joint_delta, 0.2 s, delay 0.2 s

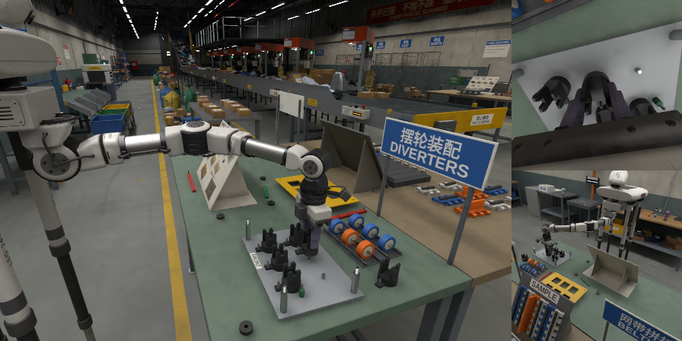R joints -5 94 98 57 82 85 -50, 857 -257 75, 0 0 -100, -1 -100 0, 35. Torso joints 681. Base. Camera 513 -833 534, 29 89 -36, 95 -31 -1

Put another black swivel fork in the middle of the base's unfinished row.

R497485506503505484500466 B500500500
